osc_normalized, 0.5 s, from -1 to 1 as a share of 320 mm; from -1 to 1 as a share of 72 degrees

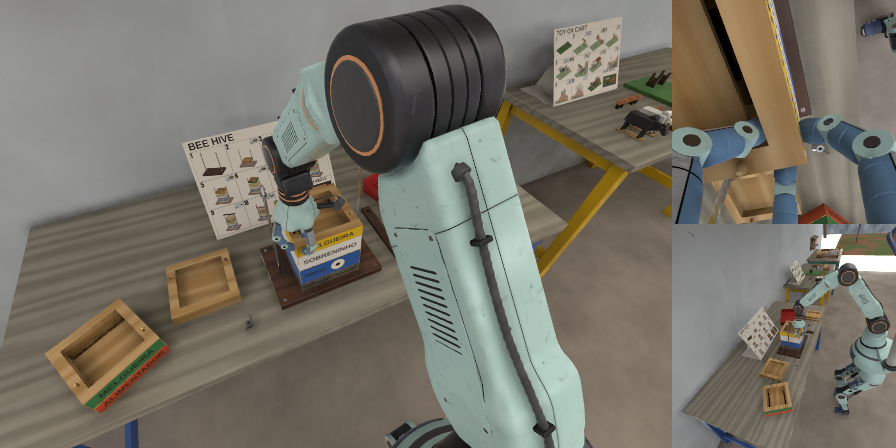R 482 -19 939, 0 0 -100, -61 79 0, 22, tips 0 -19 146, 16 10 145, -16 10 145. Base. Camera 40 167 1521, 57 -37 -74, -54 -84 0

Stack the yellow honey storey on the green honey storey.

[-0.029, 0.010, 0.089, -0.104, -0.080, 0.000, 0.91, 0.000, 0.000, 0.000, 0.000, 0.000, 0.000, -0.001, 0.001, 0.003, 0.000, 0.000, 0.000]
